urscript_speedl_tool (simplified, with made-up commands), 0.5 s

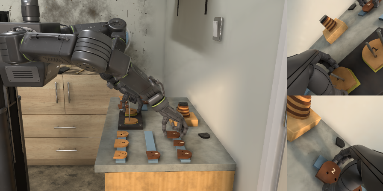R 118 408 936, 0 100 0, 100 0 -2, 45, tips 13 11 104, 20 68 106, 5 68 105, -8 34 53, -17 32 48. L -46 390 1148, 0 100 2, -100 0 -5, 46, tips 12 -7 104, 20 -66 105, 5 -66 105, -9 -36 47, -18 -35 43. Base. Camera 423, 0 27 96, 100 -2 0

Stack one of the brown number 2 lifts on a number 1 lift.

right: speedl(in_tool([0.000, 0.000, 0.000, 0.00, 0.00, 0.00]), a=5)
right: rq_move(162)
right: set_thumb([0.000, 0.003, 0.000])
right: set_index([0.000, -0.005, -0.002])
right: set_middle([0.001, -0.007, 0.000])
right: set_ring([0.000, 0.000, -0.006])
right: set_little([0.000, 0.000, -0.007])
left: speedl(in_tool([0.001, 0.000, 0.001, 0.00, 0.00, 0.00]), a=5)
left: rq_move(155)
left: set_thumb([0.004, 0.000, 0.000])
left: set_index([0.001, -0.002, 0.000])
left: set_middle([0.000, 0.000, 0.000])
left: set_ring([0.000, 0.000, 0.000])
left: set_little([0.000, 0.000, 0.000])
set_base([0.000, 0.000, 0.000])
